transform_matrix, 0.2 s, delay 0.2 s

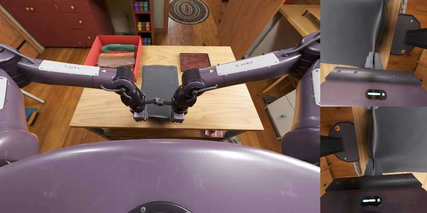R 329 -65 30, 1 14 -99, 100 0 1, 5. L 339 78 27, 2 -14 -99, -100 -1 -1, 4. Base. Head 0 63. Camera 98 0 603, 46 0 -89, 0 -100 0
right matrix: -0.002 1.000 0.005 0.329 0.990 0.001 0.144 -0.065 0.144 0.005 -0.990 0.030; gripper: 0.005
left matrix: 0.004 -1.000 0.015 0.339 -0.990 -0.006 -0.144 0.078 0.144 -0.015 -0.989 0.027; gripper: 0.004
base: 0.000 0.000 0.000
head: -0.001 1.100

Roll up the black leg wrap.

right matrix: 0.030 0.978 -0.205 0.341 0.989 0.001 0.145 -0.065 0.142 -0.207 -0.968 0.047
left matrix: 0.035 -0.980 -0.197 0.351 -0.990 -0.007 -0.139 0.078 0.135 0.200 -0.970 0.045
head: 0.000 1.099
